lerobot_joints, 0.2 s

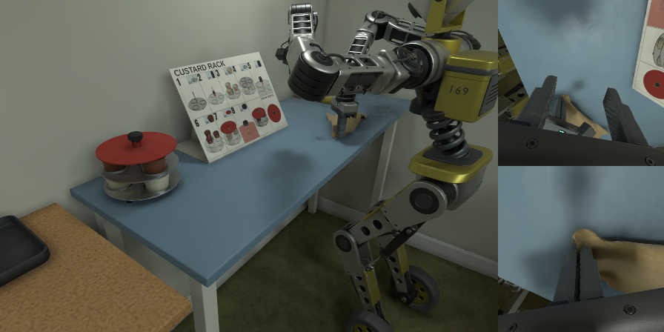R joints 106 -12 -112 104 -79 63 52, 259 106 19, 0 0 -100, 84 -54 0, 2. L joints 134 85 -107 130 -66 99 -52, 297 298 202, 6 -17 -98, 98 -16 9, 53. Torso joints 352. Base. Camera -348 1077 463, 66 -59 -46, -66 -75 0
{"right_j1.pos": 105.6, "right_j2.pos": -11.7, "right_j3.pos": -111.7, "right_j4.pos": 103.6, "right_j5.pos": -79.4, "right_j6.pos": 62.7, "right_j7.pos": 52.4, "right_grip.pos": 2, "left_j1.pos": 133.8, "left_j2.pos": 85.5, "left_j3.pos": -106.8, "left_j4.pos": 129.6, "left_j5.pos": -65.8, "left_j6.pos": 98.7, "left_j7.pos": -51.6, "left_grip.pos": 49, "t1.pos": 352.0, "forward.pos": 0.0, "left.pos": 0.0, "turn_left.pos": 0.0}

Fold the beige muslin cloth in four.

{"right_j1.pos": 105.6, "right_j2.pos": -11.7, "right_j3.pos": -111.7, "right_j4.pos": 103.6, "right_j5.pos": -79.4, "right_j6.pos": 62.7, "right_j7.pos": 52.4, "right_grip.pos": 6, "left_j1.pos": 133.8, "left_j2.pos": 85.5, "left_j3.pos": -106.8, "left_j4.pos": 129.6, "left_j5.pos": -65.8, "left_j6.pos": 98.7, "left_j7.pos": -51.6, "left_grip.pos": 49, "t1.pos": 352.0, "forward.pos": 0.2, "left.pos": 0.0, "turn_left.pos": 0.0}
